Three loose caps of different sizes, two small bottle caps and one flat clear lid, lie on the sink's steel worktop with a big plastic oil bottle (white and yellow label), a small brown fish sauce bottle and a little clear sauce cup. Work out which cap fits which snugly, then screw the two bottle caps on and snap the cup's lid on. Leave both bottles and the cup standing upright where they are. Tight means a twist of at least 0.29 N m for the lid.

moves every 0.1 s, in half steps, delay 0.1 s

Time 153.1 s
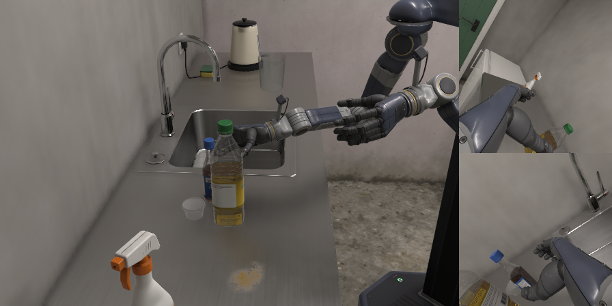C528 R495653544446525420416495555073t515502625i521591626m505591626r488591622l472591608e607663613 L558603484405518524524499597096t515512623i521394624m503393626r488393622l472396602e662649470

R532470544
R523480530
R513490516
R505496504
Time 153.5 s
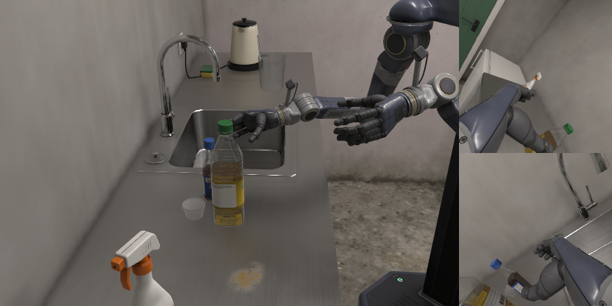C528 R502647554446525420416495554073t515502625i521591626m505591626r488591622l472591608e614662620 L558603484405518524524499597096t515512623i521394624m503393626r488393622l472396602e662649470

hold
hold
hold
hold
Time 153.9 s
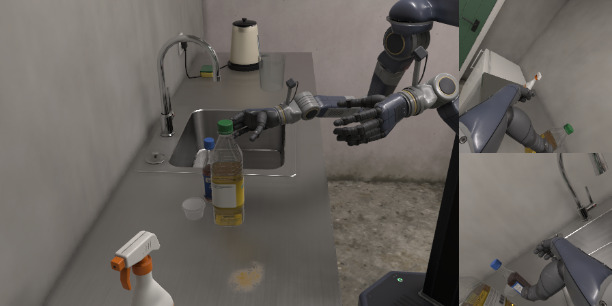C528 R502647554447526419416495554073t515502625i521591626m505591626r488591622l472591608e615662620 L557603483405518524524499597096t515512623i521394624m503393626r488393622l472396602e662649470

hold
hold
hold
hold
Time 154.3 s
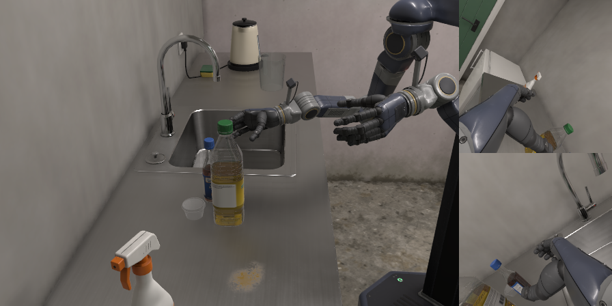C528 R502647554447526419416495554073t515502625i521591626m505591626r488591622l472591608e615662620 L558603484405518524524499597096t515512623i521394624m503393626r488393622l472396602e662649470

hold
R504498501
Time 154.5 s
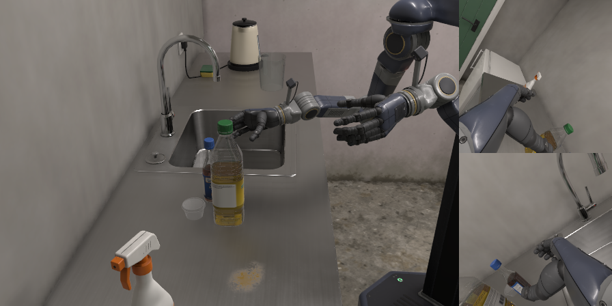C528 R502647554447526419416495554073t515502625i521591626m505591626r488591622l472591608e615662620 L558603483405518524524499597096t515512623i521394624m503393626r488393622l472396602e662649470

hold
hold
hold
hold
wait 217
done
